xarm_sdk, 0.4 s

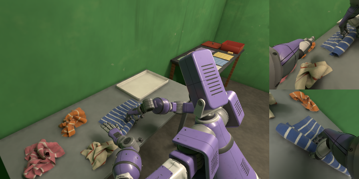R 539 21 862, 0 0 -100, 97 22 0, 33, tips 16 23 124, 21 72 125, 4 71 125, -12 71 122. L 486 245 922, 41 -7 -91, -90 15 -42, 29, tips 55 -104 74, 27 -143 97, 5 -153 102, -17 -145 97. Base. Camera 5 653 1702, 53 -64 -56, -75 -66 5
right.set_servo_cartesian([539.3, 21.4, 862.0, 179.9, 0.1, 103.0])
right.set_gripper_position(294)
right.move_thumb(15.9, 23.5, 124.3)
right.move_index(20.8, 71.9, 125.3)
right.move_middle(3.9, 71.4, 124.6)
right.move_ring(-12.4, 70.8, 122.4)
left.set_servo_cartesian([485.5, 244.6, 921.8, -155.2, 0.1, -99.5])
left.set_gripper_position(260)
left.move_thumb(55.1, -103.8, 74.2)
left.move_index(26.6, -143.4, 96.8)
left.move_middle(4.8, -153.1, 102.2)
left.move_ring(-17.2, -144.6, 97.2)
base.move(0.0, 0.0, 0.0)

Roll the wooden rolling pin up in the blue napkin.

right.set_servo_cartesian([529.5, 19.5, 861.9, 179.8, 0.1, 97.9])
right.set_gripper_position(165)
right.move_thumb(15.8, 38.2, 121.0)
right.move_index(20.6, 62.7, 123.5)
right.move_middle(4.0, 68.4, 123.9)
right.move_ring(-12.0, 66.7, 121.5)
left.set_servo_cartesian([485.6, 244.6, 921.8, -155.2, 0.1, -99.5])
left.move_index(26.6, -142.6, 97.6)
left.move_middle(4.8, -153.2, 102.0)
left.move_ring(-17.5, -144.1, 97.0)
base.move(0.0, -0.2, 0.0)
